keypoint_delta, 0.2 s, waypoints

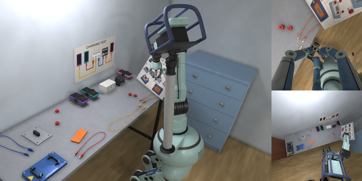R 254 824 1604, 16 98 10, 82 -7 -57, 24, tips 0 -20 146, 17 10 147, -17 10 147. Base. Camera 1072, 6 51 86, 99 -11 0

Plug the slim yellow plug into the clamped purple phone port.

R500500500497501503504500498t500499500i500500500m500500500 B500532499
